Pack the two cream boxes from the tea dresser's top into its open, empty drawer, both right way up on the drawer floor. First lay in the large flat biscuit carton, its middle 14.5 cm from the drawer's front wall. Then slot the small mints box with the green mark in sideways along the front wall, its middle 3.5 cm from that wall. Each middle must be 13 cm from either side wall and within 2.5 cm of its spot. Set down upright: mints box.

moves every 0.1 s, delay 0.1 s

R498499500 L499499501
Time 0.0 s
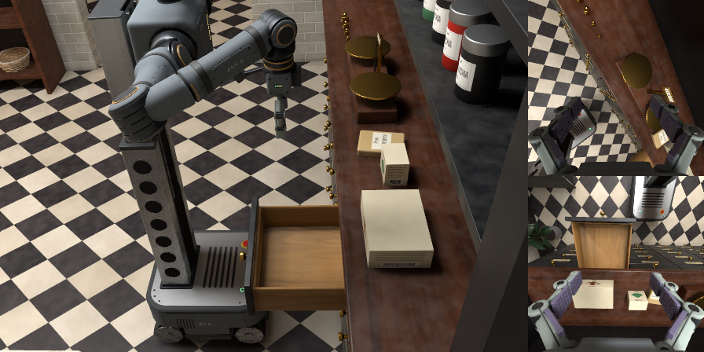C540 R499677502500600500504500600106e429643468 L525667678545588514580467450106e430616713

R498498500e500498500 L499498500
R498493500e500493500 L499493500e500493500
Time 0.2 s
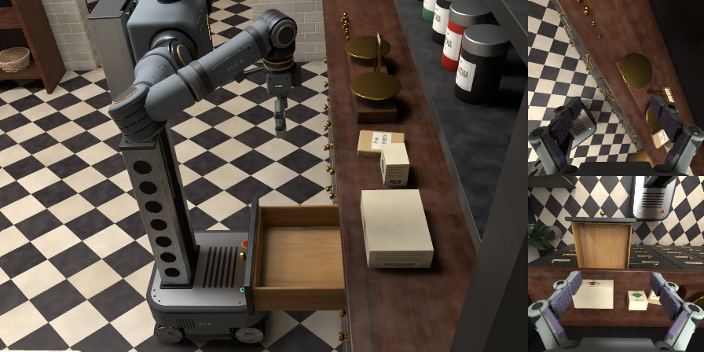C540 R499676502500600500504500600106e429643468 L525667678545588514580467450106e430616713

R499487500e500487500 L498486500e500487500
R499479500e500479500 L498478501e501481501
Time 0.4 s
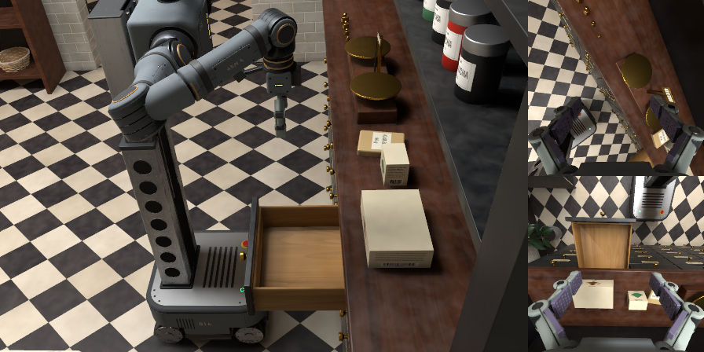C540 R499675502500600500504500600106e429641468 L525666678545588514580467450106e430615712

R499472500e496464502 L498472501e499471498
R498465501e491445507 L499466501e497462493
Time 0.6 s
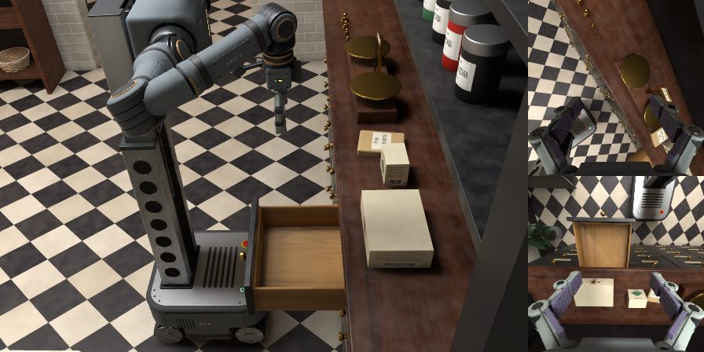C540 R499672502500600500504500600106e429640468 L525663678545588514580467450106e430613713

R498465500e492448506 L499466500e497462494
R498466501e494453505 L499466501e498464495
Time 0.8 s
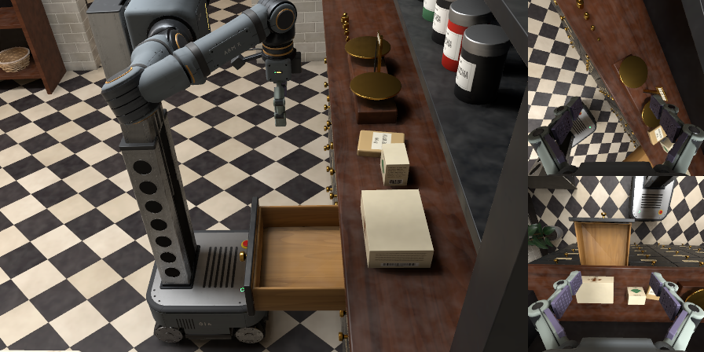C540 R499667502500600500505500600106e428633469 L525658678545588514580467450106e430608712

R499469500e498465502 L498469500e499468498
R499470500e499467501 L499470500e500469499
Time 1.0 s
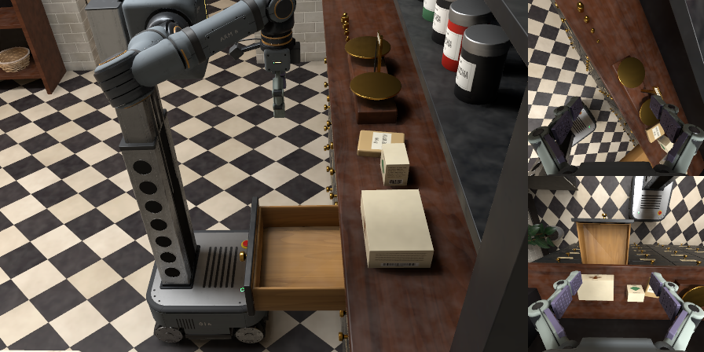C540 R499662502500600500504500600106e427624470 L525652678545588514580467450106e429602711

R499472500e501474499 L499472500e501472501
R499471500e501474499 L499472500e501473501
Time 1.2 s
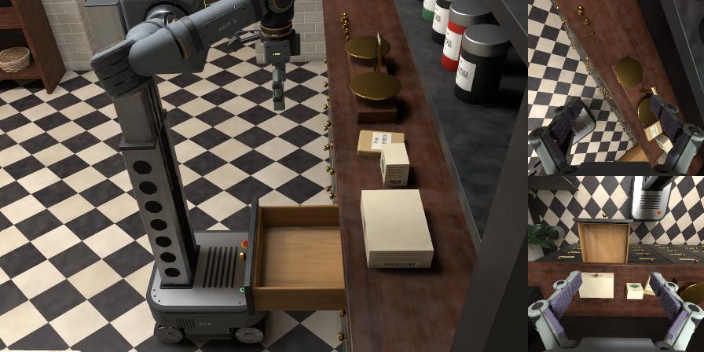C540 R499656502500600500504500600106e426617470 L525647678545588514580467450106e429594711

R499470501e500470500 L499470501e500471500
R498470500e500469500 L498469501e500470500
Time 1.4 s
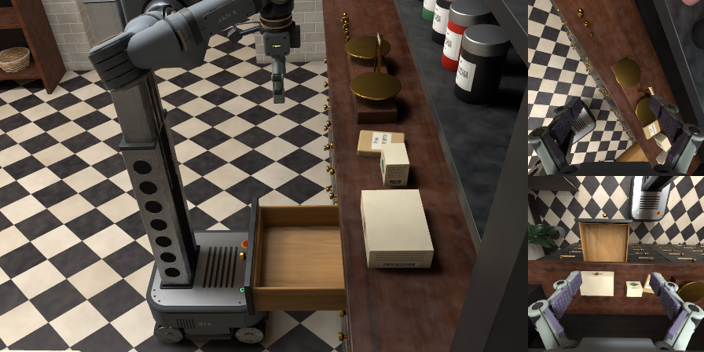C540 R499651502500600500504500600106e427613470 L525642678545588514580467450106e429590711

R498471500e500471500 L498470501e500471500
R498471500e500472500 L498471500e500471500
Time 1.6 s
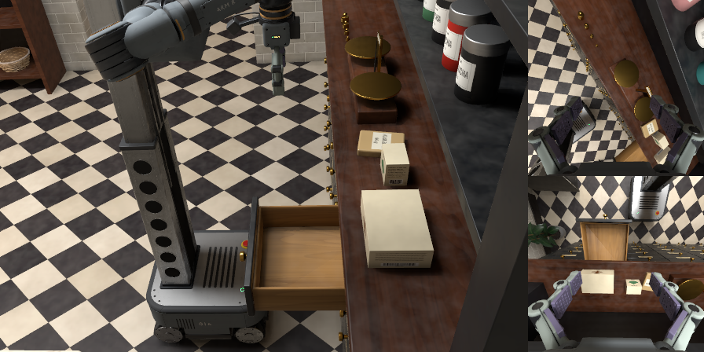C540 R499648502500600500504500600106e427610470 L525638678545588514580467450106e429588711

R499471500e500471500 L499471500e501471499
R499470500e500470500 L499471500e501470499
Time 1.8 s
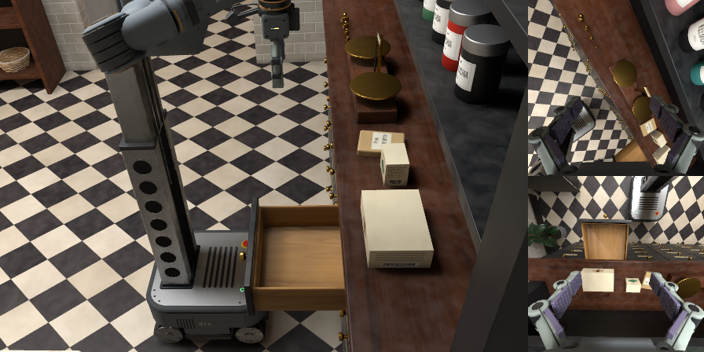C540 R499643502500600500504500600106e427606470 L525634678545588514580467450106e429583711

R499472500e502476498 L499472501e502473501
R498475501e507492494 L499476501e504479506
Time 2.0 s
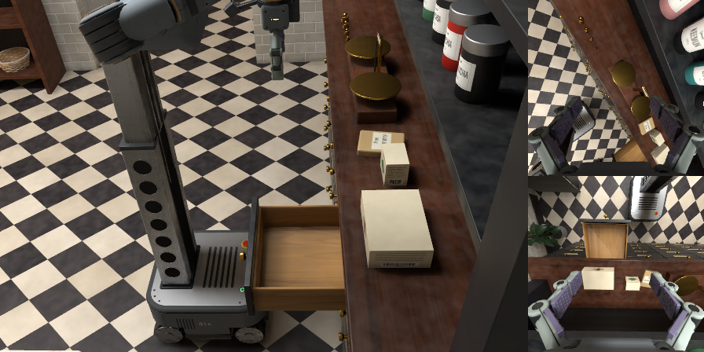C540 R499639502500600500504500600106e427601470 L525629678545588514580467450106e429579711

R498482501e509502494 L498482501e505486507
R498489501
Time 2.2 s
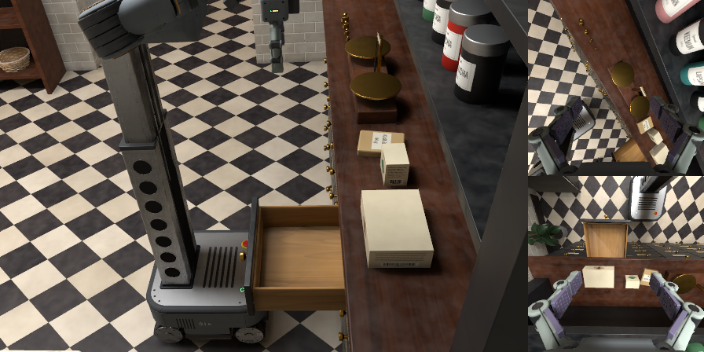C540 R499634502500600500504500600106e428599469 L525625678545588514580467450106e430574712

L499495500
hold
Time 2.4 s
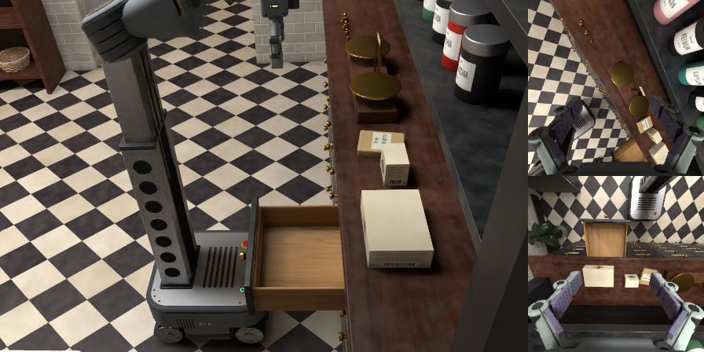C540 R499633502500600500504500600106e429599468 L525624678545588514580467450106e431573713

hold
hold
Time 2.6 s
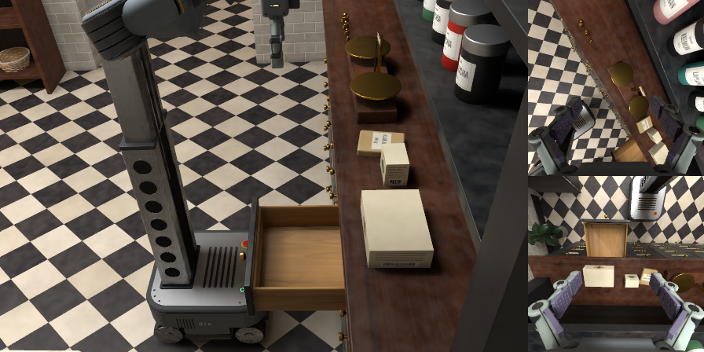C540 R499633502500600500504500600106e429599468 L526624678545588514580467450106e431573713

hold
hold
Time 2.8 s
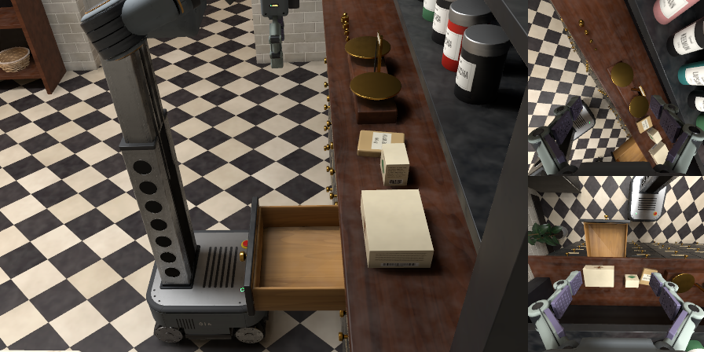C540 R499633502500600500504500600106e429598468 L525624678545588514580467450106e430572712

R499500500
R505502498500498498500
R514506494501495495500 L498499501
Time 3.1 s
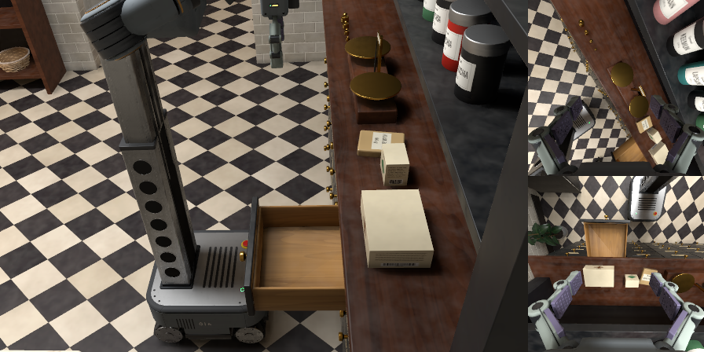C540 R499633502500600500504500600106e429598468 L525624678545588514580467450106e430572712

R527511489502491491500
R540518484502487487500e517539495
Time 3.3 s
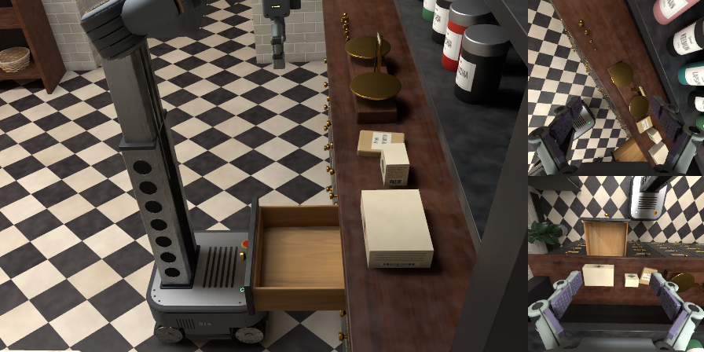C540 R501634502502600501502499600106e430602468 L525624678545588514580467450106e430573713

R553526478501484484500e518546497
R562535473500481481500e521554499
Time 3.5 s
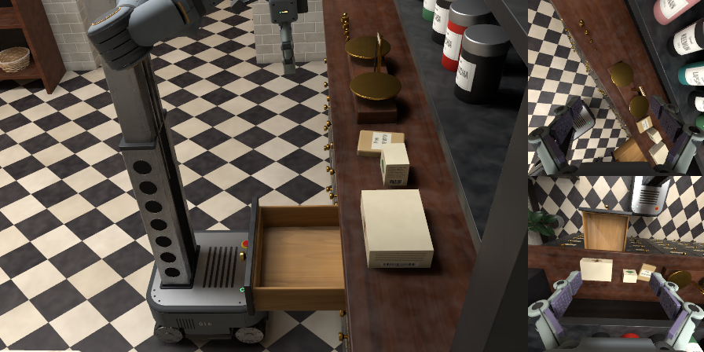C540 R506636500507600502497498600106e431604467 L525624678545588514580467450106e430573713

R568545467497480480500e521564504
R569556463493479479500e522570509
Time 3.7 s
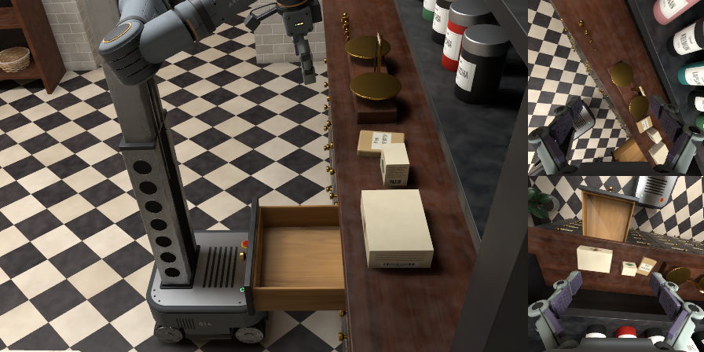C540 R515641496516599504487498599106e435612467 L525624678545588514580467450106e431573713

R566568461489479481500e521576515
R559580461485478483500
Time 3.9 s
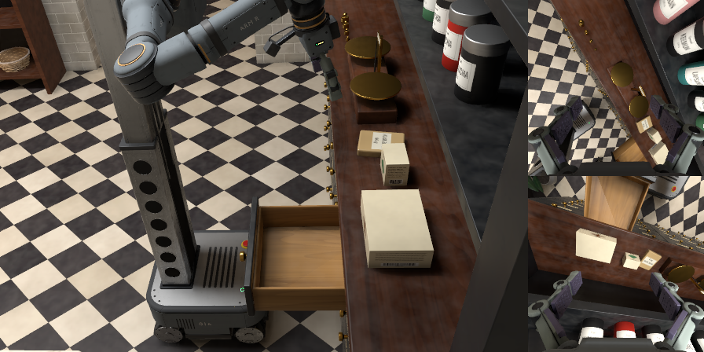C540 R527649491526596506475501597106e438623468 L525624678545588514580467450106e431573713

R549591463481478487500
R536600468478478492500
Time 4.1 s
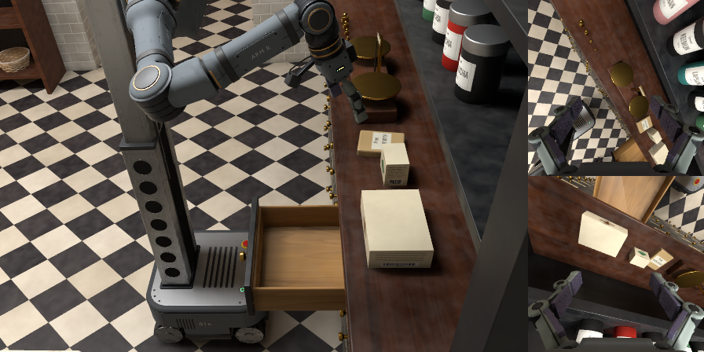C540 R537661484534594504464509593106e442635471 L525624678545588514580467450106e430573713

R523605476476478497500
R511605485476478501500
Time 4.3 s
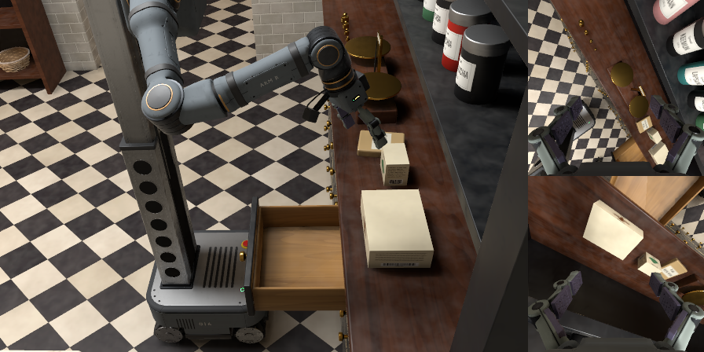C540 R546680477540592497451524584106e444653480 L525624678545588514580467450106e430573713

R501601494477478504500
R493592502479478506500
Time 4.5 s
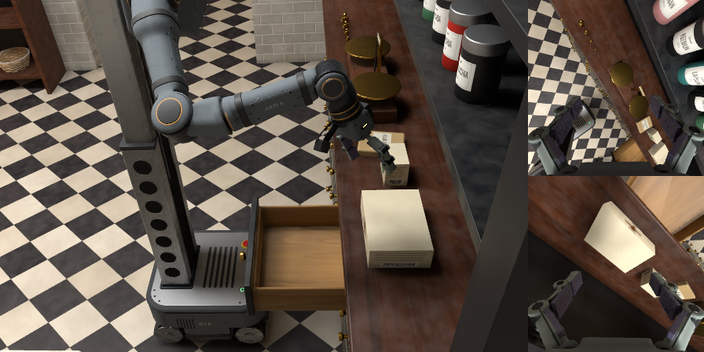C540 R548693475540591492444531577106e445658483 L526624678545588514580467450106e430573713

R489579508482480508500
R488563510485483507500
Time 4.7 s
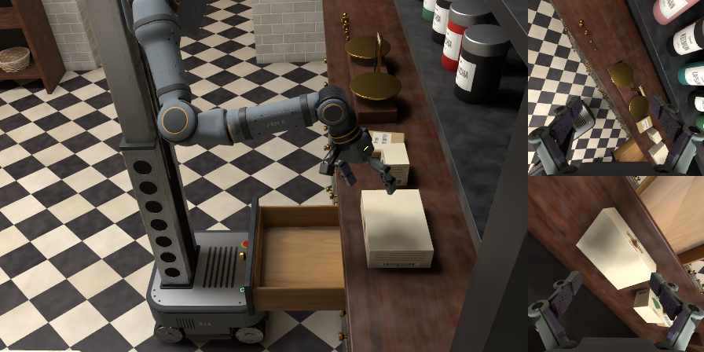C540 R547712475539591485432539562106e444668493 L525624678545588514580467450106e430573713

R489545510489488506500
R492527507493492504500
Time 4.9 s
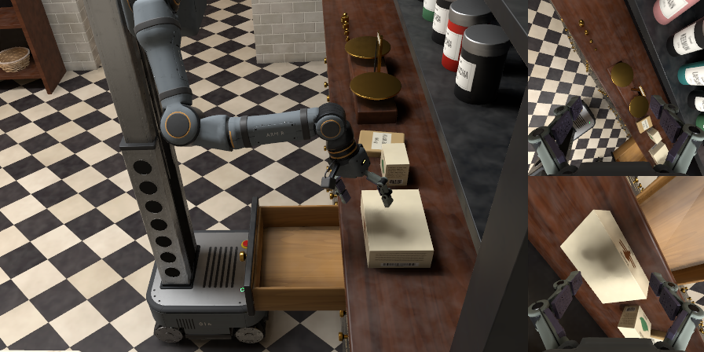C540 R546720476537591483426540554106e444671496 L525624678545588514580467450106e430573713

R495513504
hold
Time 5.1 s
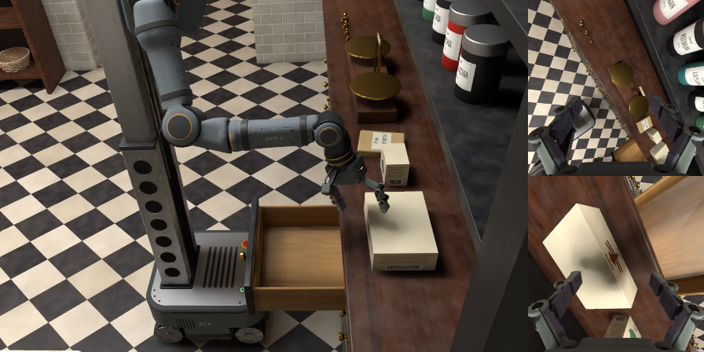C540 R544726478535591480422540548106e443673499 L525624678545588514580467450106e430573713

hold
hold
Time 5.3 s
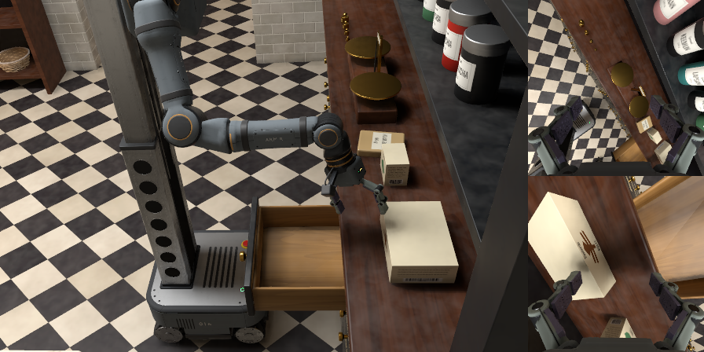C540 R544727478535592479421540547106e443674500 L525624678545588514580467450106e430573713

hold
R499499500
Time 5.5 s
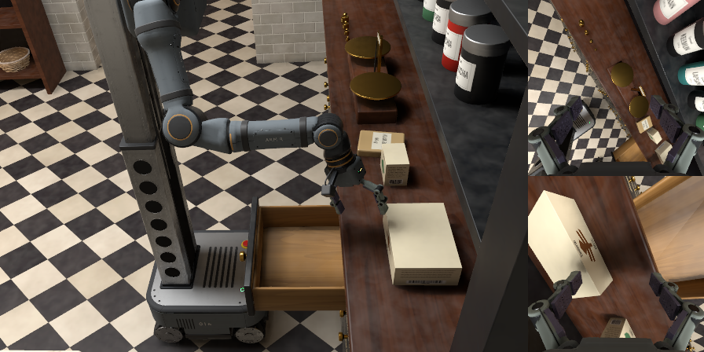C540 R544727478535592479421540547106e443674500 L525624678545588514580467450106e430573713

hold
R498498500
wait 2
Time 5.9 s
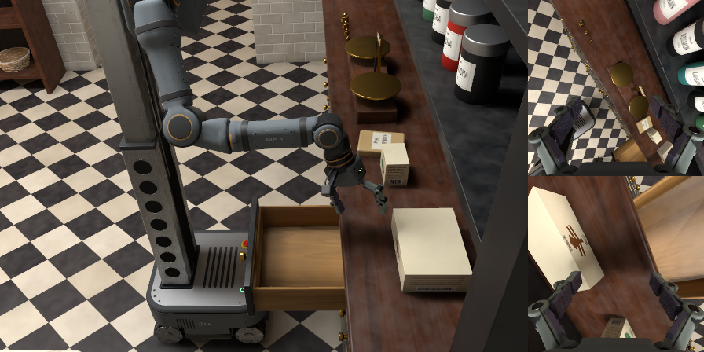C540 R544727478535592479421540547106e443674500 L525624678545588514580467450106e430573713

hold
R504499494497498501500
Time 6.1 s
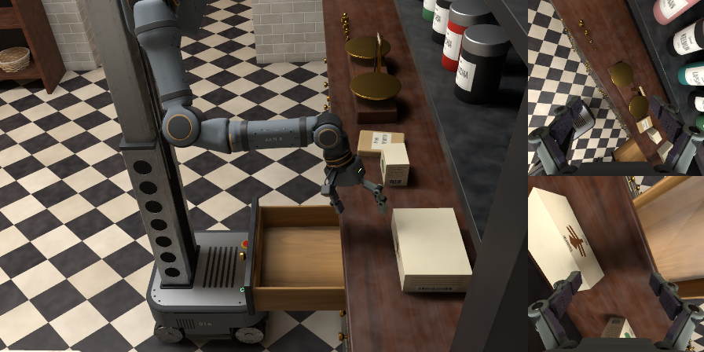C540 R544727478535592479421540547106e443674500 L525624678545588514580467450106e430573713

R511500487494496502500
R521501476488493503500
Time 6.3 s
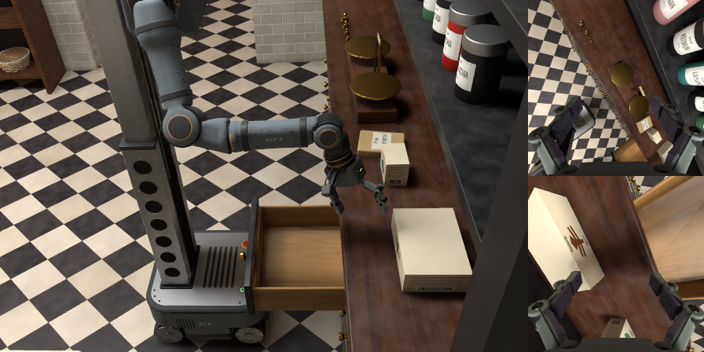C540 R544727477534591478421541545106e443674500 L525624678545588514580467450106e430573713

R528502467484490504500
R533502462481488505500
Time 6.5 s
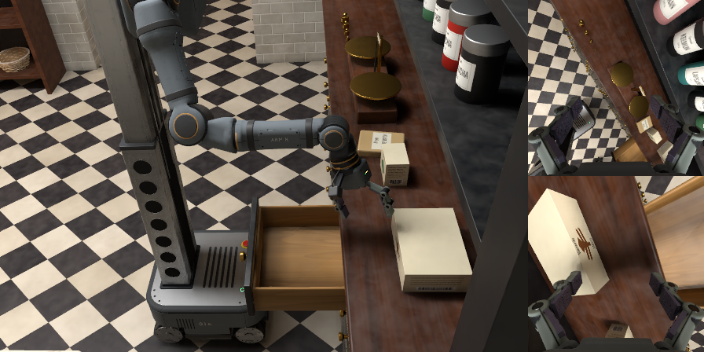C540 R548728473534591474418542540106e447674502 L525624678545588514580467450106e430573713

R536501459480487506500
R536501459479487506500
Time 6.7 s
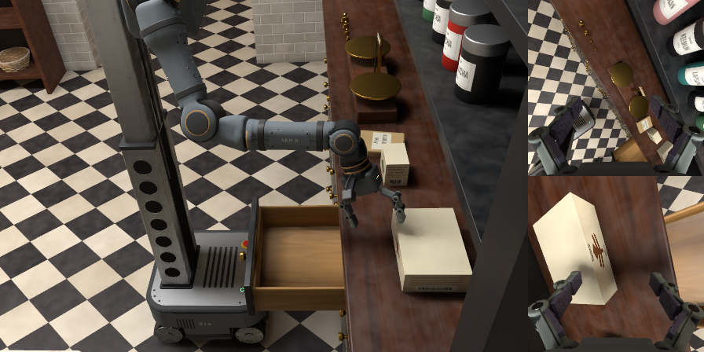C540 R555728465533588466414543527106e457672505 L526624678545588514580467450106e430573713

R535501461480488506500
R528503468483490505500
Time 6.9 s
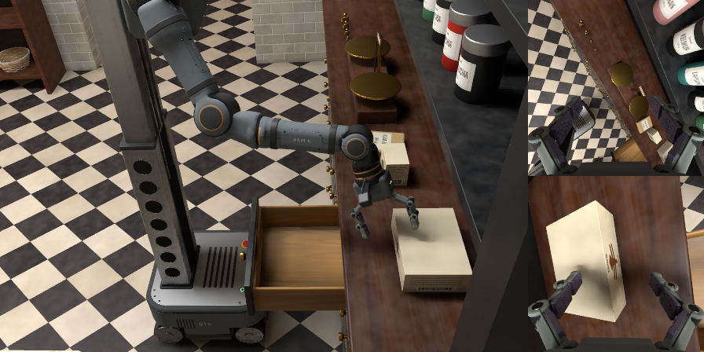C540 R560729460533586460412543519106e461671506 L526624678545588514580467450106e430573713

R521506476487492504500
R512511487492495502500
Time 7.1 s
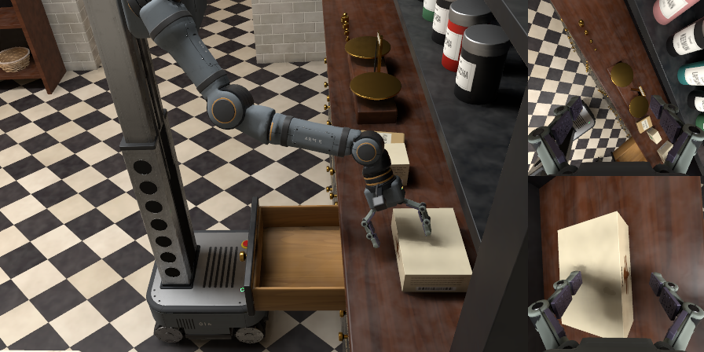C540 R564730455532583455409541510106e469667508 L526624678545588514580467450106e430573713

R505513494
R499513499
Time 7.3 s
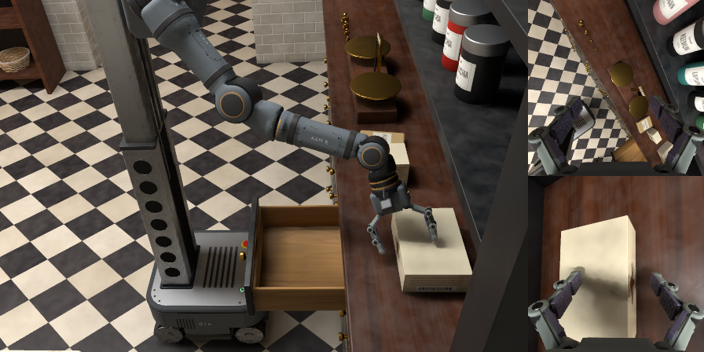C540 R567732453533581452409540506106e474664510 L526624678545588514580467450106e430573713

R494511501
R485509501
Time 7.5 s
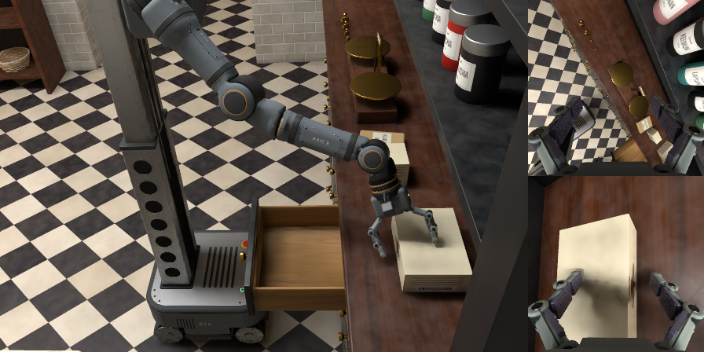C540 R567733452534581451409541505106e476663510 L525624678545588514580467450106e430573713

R476508502
R466508502
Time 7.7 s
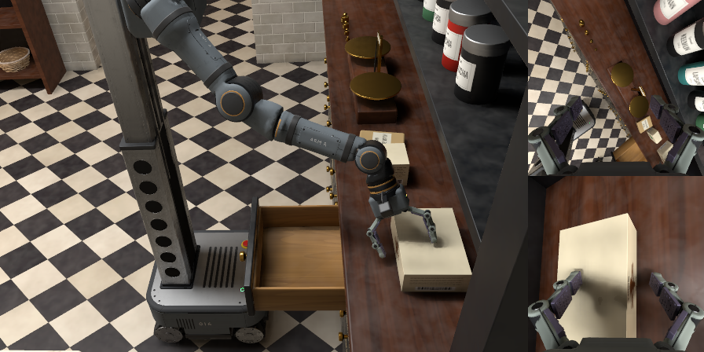C540 R566733453535580451410543505106e475664510 L525624678545588514580467450106e430573713

R460507501
R457507501
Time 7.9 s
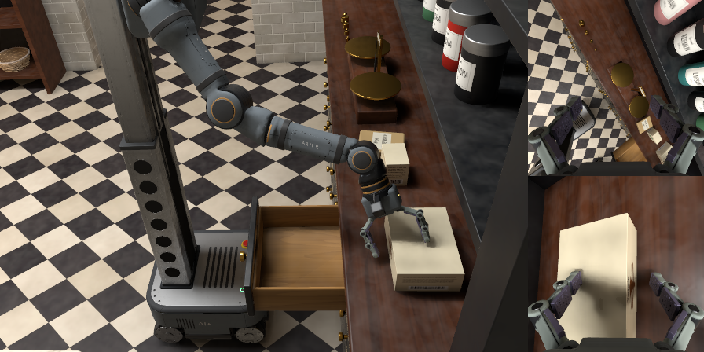C540 R560733453536579451410543505106e465670508 L526624678545588514580467450106e430573713

R457507501
R457507501
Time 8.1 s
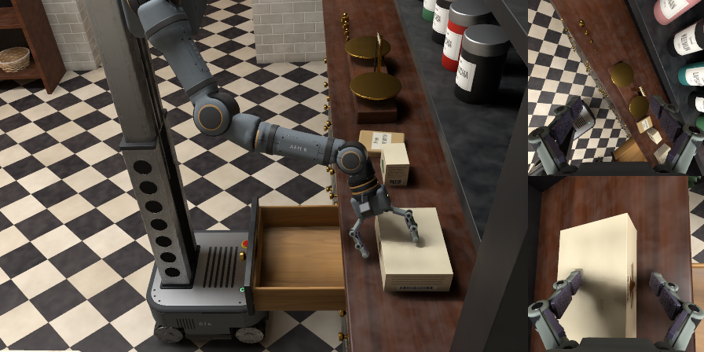C540 R555733454536579451410544505106e461672507 L525624678545588514580467450106e430573713

R458507501
R458507501
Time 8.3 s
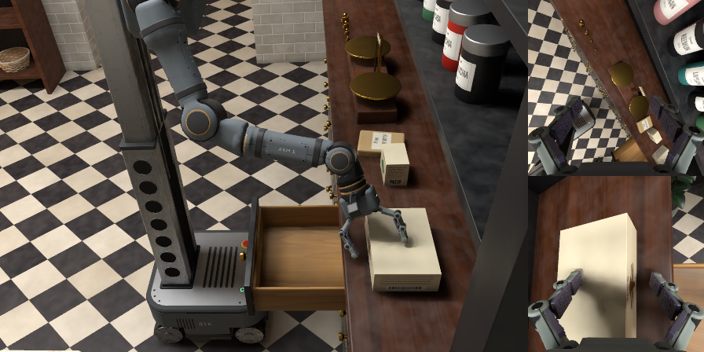C540 R550733454536579451410544504106e454673504 L525624678545588514580467450106e430573713

R458507501
R457507501
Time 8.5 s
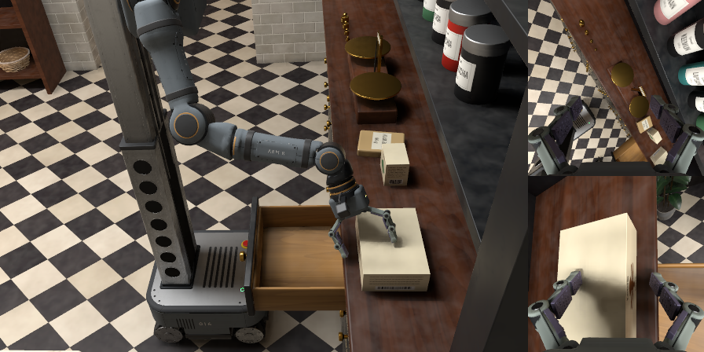C540 R542733454536579451410544504106e444674501 L525624678545588514580467450106e430573713

R457507501
R457506500
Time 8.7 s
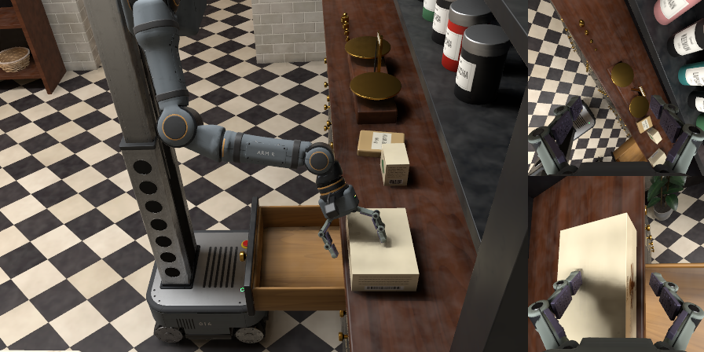C540 R536733455536579451410544504106e437673498 L525624678545588514580467450106e431573713

R459506500
R464506500
